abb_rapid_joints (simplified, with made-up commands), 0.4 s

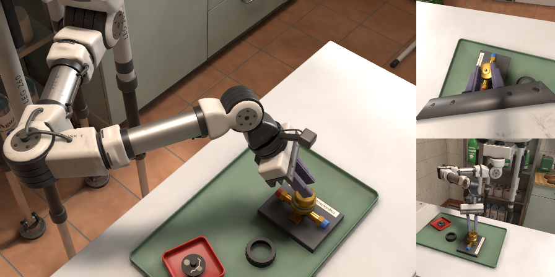R joints 62 88 -82 120 -107 66 33, 779 44 113, 54 29 -79, 47 -88 0, 22. Torso joints 604. Camera 1067 -566 1010, -43 48 -76, 74 67 1
MoveAbsJ [62.1,87.8,-81.6,120.0,-107.3,65.8,32.8], v10, fine, tool0;
g_MoveTo 22.0;
Set_torso [603.6];

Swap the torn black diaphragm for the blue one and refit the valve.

MoveAbsJ [61.7,88.9,-80.5,119.5,-105.7,66.7,32.6], v20, fine, tool0;
